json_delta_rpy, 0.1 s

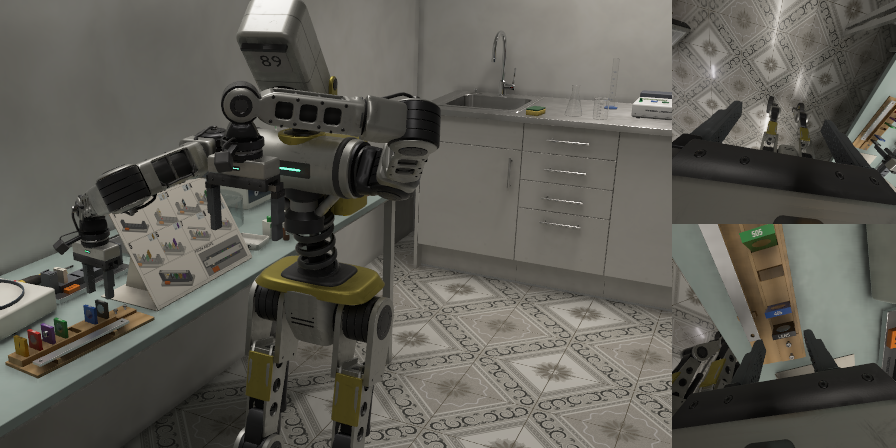R 210 -462 892, 0 0 -100, -10 -100 0, 54. L 448 126 1216, 0 0 -100, 0 -100 0, 110. Base. Camera 1479 832 1639, -84 -44 -32, -46 89 0

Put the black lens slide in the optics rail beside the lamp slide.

{"right": {"position": {"x": -0.1, "y": 0.1, "z": -4.2}}}
